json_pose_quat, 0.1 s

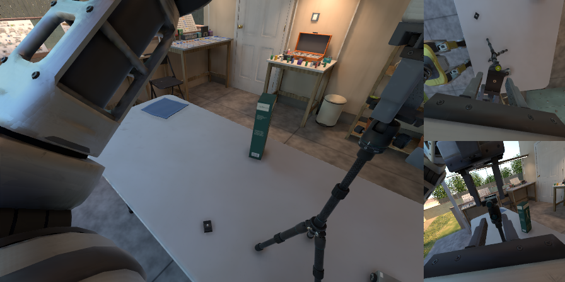R 406 -53 472, 41 91 0, 91 -41 -7, 32. L 428 -3 514, 0 0 -100, 91 -42 0, 50. Base. Camera 108 53 624, 62 49 -61, 62 -79 0
{"right": {"position": [0.406, -0.053, 0.472], "rotation": [0.404, -0.606, -0.362, -0.582], "gripper": 0.032}, "left": {"position": [0.428, -0.003, 0.514], "rotation": [0.001, 0.844, 0.536, -0.001], "gripper": 0.050}, "base": [0.000, 0.000, 0.000]}

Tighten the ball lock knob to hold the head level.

{"right": {"position": [0.412, -0.040, 0.473], "rotation": [0.405, -0.605, -0.362, -0.582]}}
